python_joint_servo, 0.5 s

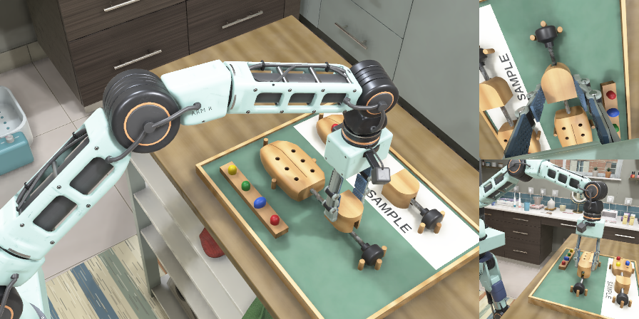R joints -17 49 -23 58 17 76 73, 659 60 100, 0 0 -100, -97 -24 0, 51. Torso joints 423. Base. Camera 232 -545 1012, 23 63 -74, 94 -33 1
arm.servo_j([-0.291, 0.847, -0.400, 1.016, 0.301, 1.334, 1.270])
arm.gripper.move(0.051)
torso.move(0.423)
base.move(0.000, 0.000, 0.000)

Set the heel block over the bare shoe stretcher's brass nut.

arm.servo_j([-0.288, 0.848, -0.394, 1.038, 0.308, 1.307, 1.263])
arm.gripper.move(0.042)
